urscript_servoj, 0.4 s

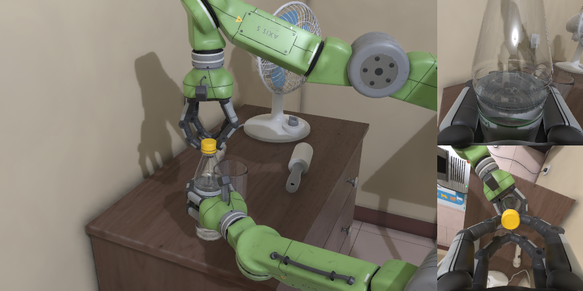R joints -16 53 42 20 118 150 113, 672 -37 212, -1 0 -100, 94 35 -1, 24, tips 18 -18 145, 18 21 145, -18 4 145, -18 -5 145. L joints -13 -8 55 34 118 -29 -15, 708 -50 87, 80 -60 -1, -60 -80 0, 0, tips 19 5 142, 18 -5 142, -18 -6 141, -18 4 141. Torso joints 707. Camera 270 689 593, 42 -80 -43, -89 -46 -2
servoj([-0.2732, 0.9175, 0.7339, 0.3436, 2.0550, 2.6266, 1.9680]) # right
rq_move(207) # right
set_thumb([0.018, -0.018, 0.145]) # right
set_index([0.018, 0.021, 0.145]) # right
set_middle([-0.018, 0.004, 0.145]) # right
set_ring([-0.018, -0.005, 0.145]) # right
servoj([-0.2341, -0.1390, 0.9609, 0.5959, 2.0511, -0.5025, -0.2671]) # left
rq_move(255) # left
set_thumb([0.019, 0.005, 0.142]) # left
set_index([0.018, -0.005, 0.142]) # left
set_middle([-0.018, -0.006, 0.141]) # left
set_ring([-0.018, 0.004, 0.141]) # left
set_torso([0.707])

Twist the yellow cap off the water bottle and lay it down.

servoj([-0.2852, 0.9786, 0.7159, 0.2435, 2.1558, 2.4846, 1.4739]) # right
rq_move(238) # right
set_thumb([0.018, 0.009, 0.132]) # right
set_index([0.019, -0.018, 0.124]) # right
set_middle([-0.018, -0.031, 0.118]) # right
set_ring([-0.018, 0.031, 0.119]) # right
servoj([-0.2314, -0.1175, 0.8871, 0.6265, 2.1198, -0.5246, -0.3301]) # left
set_thumb([0.019, -0.023, 0.120]) # left
set_index([0.018, 0.022, 0.127]) # left
set_middle([-0.018, 0.025, 0.121]) # left
set_ring([-0.018, -0.029, 0.116]) # left
set_torso([0.709])
